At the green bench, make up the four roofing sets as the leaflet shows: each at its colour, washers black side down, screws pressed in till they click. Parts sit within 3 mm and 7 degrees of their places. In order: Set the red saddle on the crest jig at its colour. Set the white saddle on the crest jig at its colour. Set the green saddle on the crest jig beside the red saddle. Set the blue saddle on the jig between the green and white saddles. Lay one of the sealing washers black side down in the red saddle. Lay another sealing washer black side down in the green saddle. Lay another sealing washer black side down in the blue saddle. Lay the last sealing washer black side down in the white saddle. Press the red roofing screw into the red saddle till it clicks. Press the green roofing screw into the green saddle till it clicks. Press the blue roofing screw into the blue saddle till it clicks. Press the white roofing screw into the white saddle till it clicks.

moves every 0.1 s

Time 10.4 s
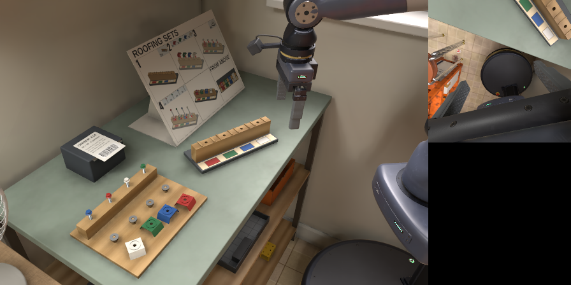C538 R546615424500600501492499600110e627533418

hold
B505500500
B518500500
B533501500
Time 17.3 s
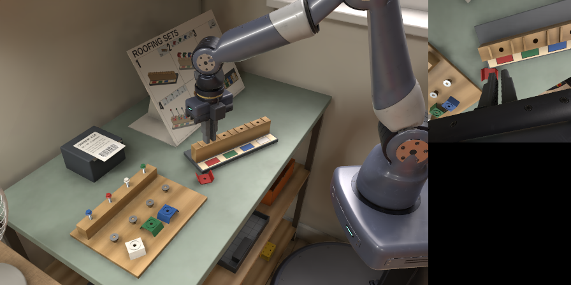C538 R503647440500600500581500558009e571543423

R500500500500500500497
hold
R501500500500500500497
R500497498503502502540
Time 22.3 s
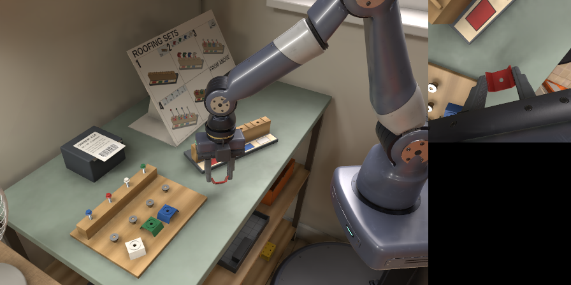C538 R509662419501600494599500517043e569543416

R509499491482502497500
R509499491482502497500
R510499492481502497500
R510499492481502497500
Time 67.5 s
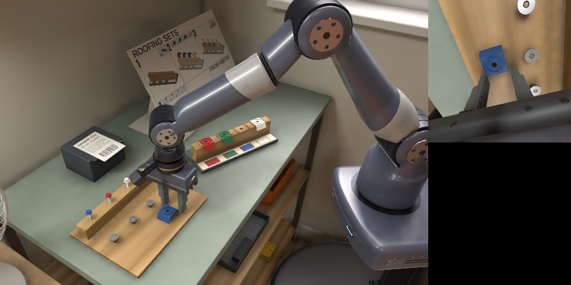C538 R481668401501600500412501548034e549559407

hold
hold
hold
R501489501500505500505
R502478502500510500500
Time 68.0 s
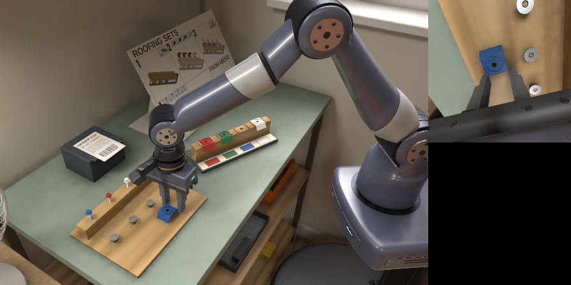C538 R481666401501600500414501551033e550558407

R505474506500514501500
R508476509500517500500
R511479513500519500500
R513483516500519500500
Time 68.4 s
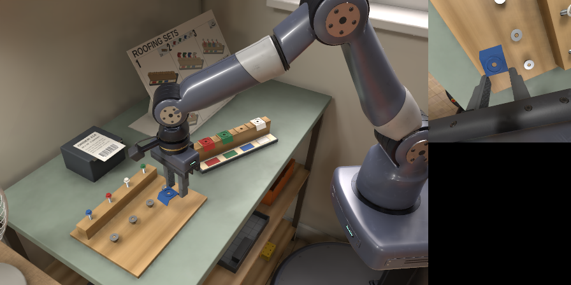C538 R484656405500600500429500571033e556552409

R514486518500518500500
R515488519500518500500
R516491520500519500500
R517493520500519499500
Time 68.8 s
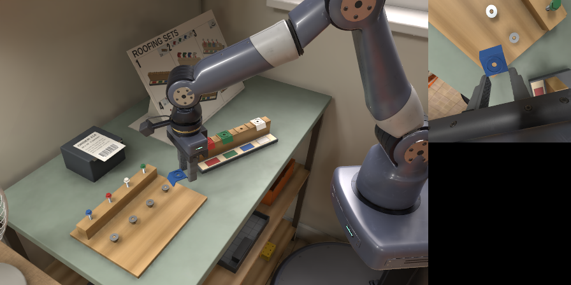C538 R490651412500600500448500586033e563547413

R517494520500519499500
R517495521501518500500
R517496521501518500500
R517497521500519500500
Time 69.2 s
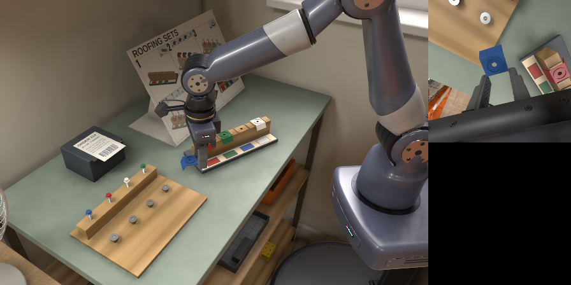C538 R498649422501600501479500598033e569544416

R516498521500519500500
R517499521500518500500
R517499520500518500500
R517499520500518500500
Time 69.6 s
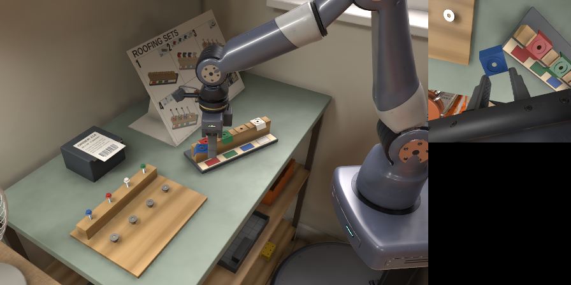C538 R504648430500600500504500600033e574541420

R517499521500519500500
R516500521500519500500
R516500521501518500500
R517500521501518499500
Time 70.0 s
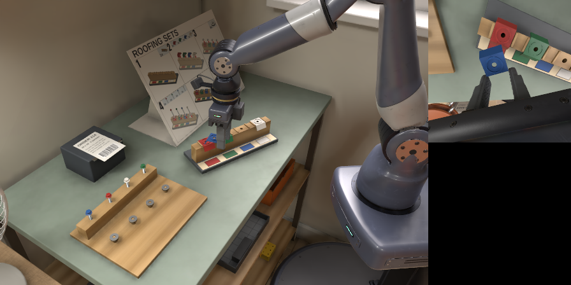C538 R513648440500600500535500594033e579539422

R517500520500518500500
R517501520500519500500
R516500521500519500500
R516501521500518500500
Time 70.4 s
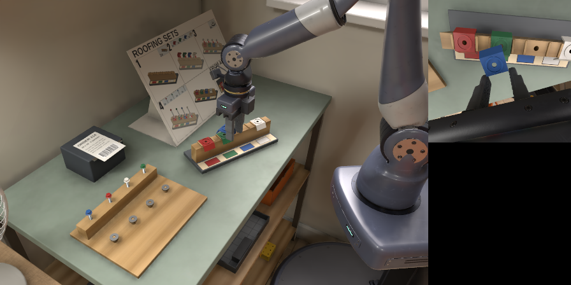C538 R520649449500600500561500580033e582538425

R517502521500518500500
R517502520501518500500
R515504519501516500500
R513506516500513500500
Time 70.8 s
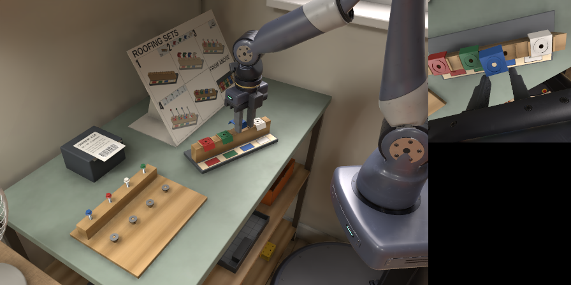C538 R527650458500600500580500561033e585537428

R508504509500508499500
R502501503
hold
hold
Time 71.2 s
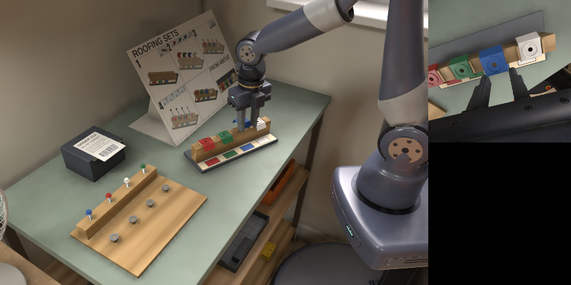C538 R529651460501600500584499555033e585538429

hold
hold
hold
R500500499
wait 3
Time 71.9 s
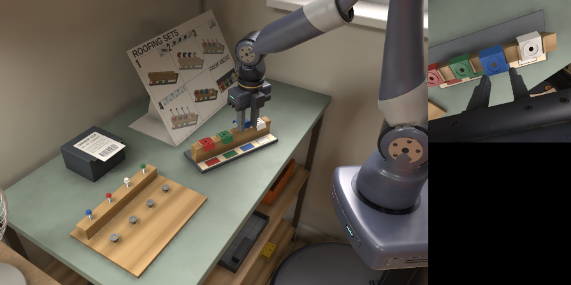C538 R529651460501600500584499555033e585538429

R500505499496500506500
R500510498494500510500
R501510499496500507500
R500508500
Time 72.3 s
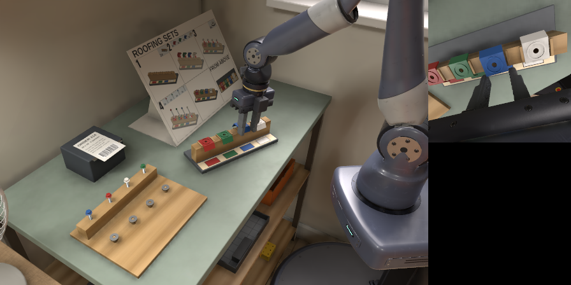C538 R529655459491599495583510555033e586538430

R500506501
R501505501500501499500
R502504501503501495500
R501503500506500492500
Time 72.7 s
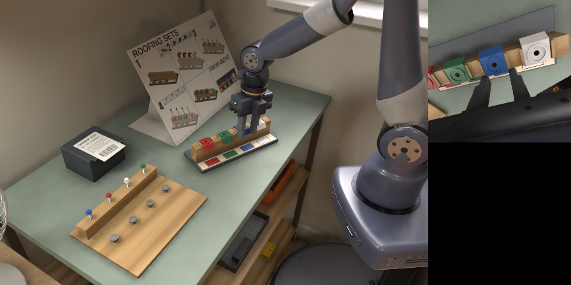C538 R529657460497600498584504554033e584539431

hold
R500500500501500498500
hold
hold
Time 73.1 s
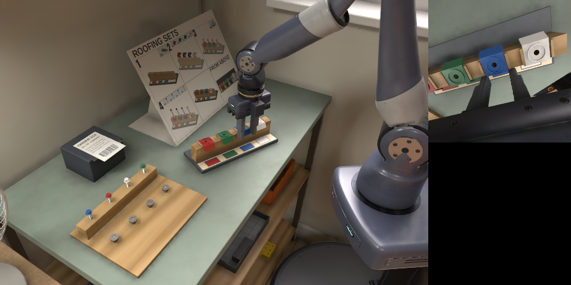C538 R529658460500600500584500554033e582539431

R501500500500500501510
R501500500500500501508
R500499500500500500500
hold
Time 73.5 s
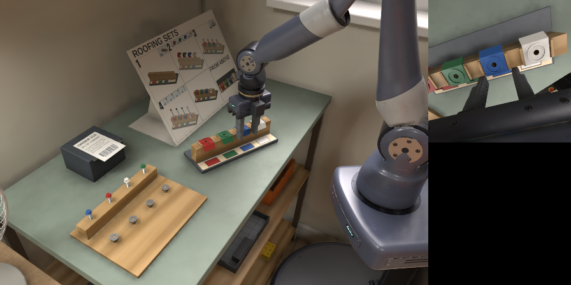C538 R529657460500600500584500555041e582539431

hold
R501500500
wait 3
R499485499
R494472495
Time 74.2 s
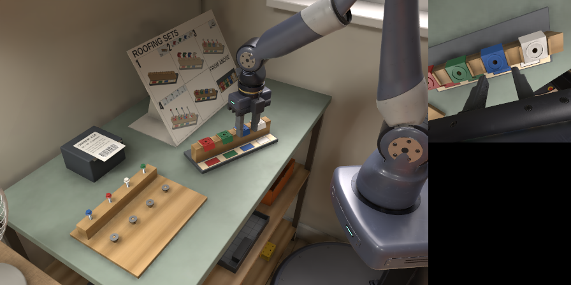C538 R529653459500600500584500554041e583538430

R481475484
R468485472500499500487
R461493466
R459498465
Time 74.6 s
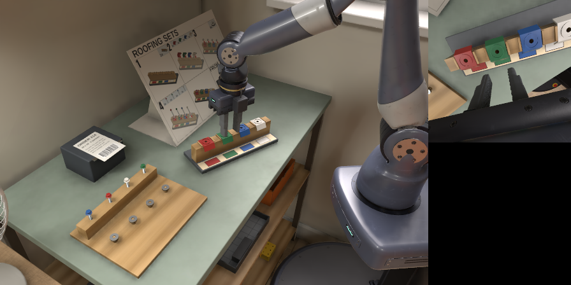C538 R514647447500600501583500555028e581539425

R459500466
R459500465
R459500464499500500500
R460500465
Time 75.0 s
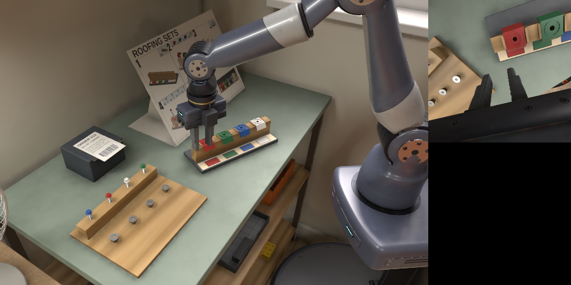C538 R496647432500600500584500555028e569544421

R459500465500500500500
R460501466
R464511470
R470521474
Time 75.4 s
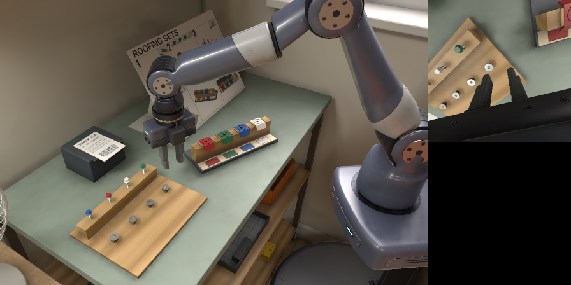C538 R478651418501600501584499555028e555552416

R481527484
R493526494
R499516500
R501504501
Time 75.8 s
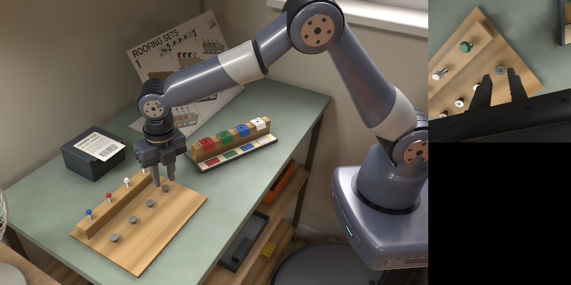C538 R475660415500600501584499555028e548559414

hold
hold
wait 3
R502499501
hold
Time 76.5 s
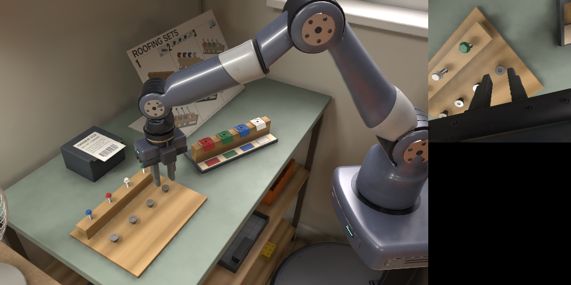C538 R475660415500600500584500555028e548559414

R501499501
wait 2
R501506500
R501512500
R501512501
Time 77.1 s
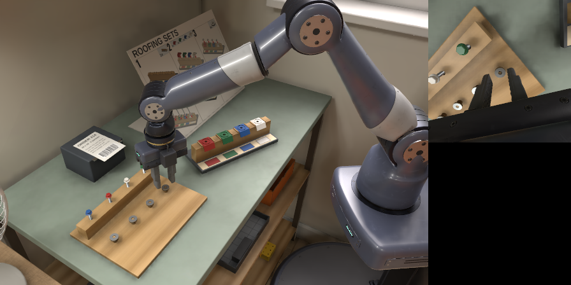C538 R475663415500600500584500555028e547560414

R501508501
R501505500
R501502500
hold
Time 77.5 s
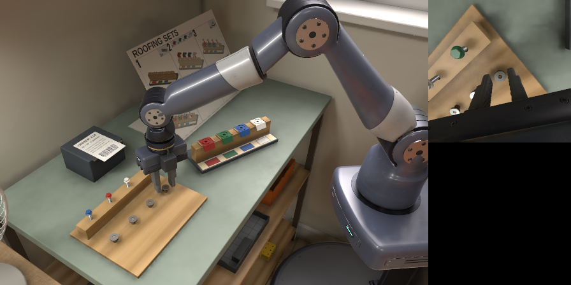C538 R475665415500600500584500555028e546561414

R501500501500500500487
hold
R501499500
hold
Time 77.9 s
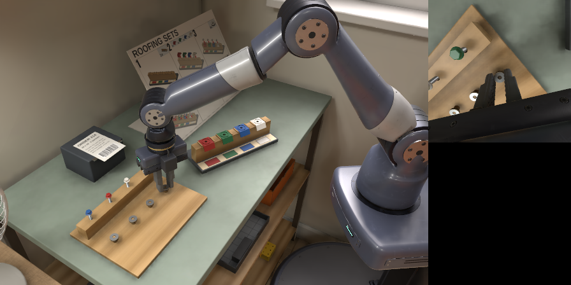C538 R475666415500600500584499555017e546561414

hold
hold
R502486501500500500496
R503472503
R508464510
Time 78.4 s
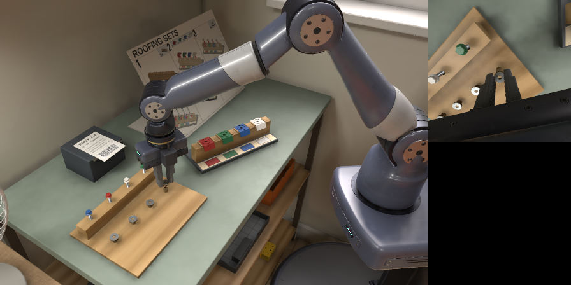C538 R475660416500600501584500555017e549558414

R513462517
R520468526
R525477533
R528488537
